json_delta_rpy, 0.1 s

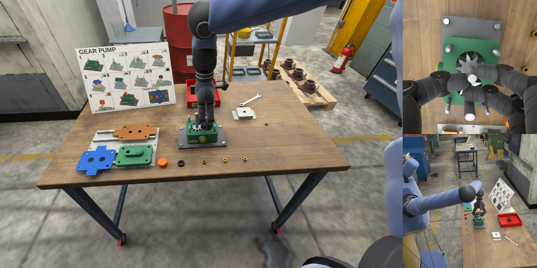R 689 -154 101, -4 0 -100, -99 11 4, 0, tips 0 -13 159, 15 15 162, -15 1 156. Base. Head -12 45. Camera 137 -22 587, 69 -15 -71, -21 -98 0

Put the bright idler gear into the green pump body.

{"arm": {"position": {"x": 0.2, "y": 0.0, "z": -2.2}}}
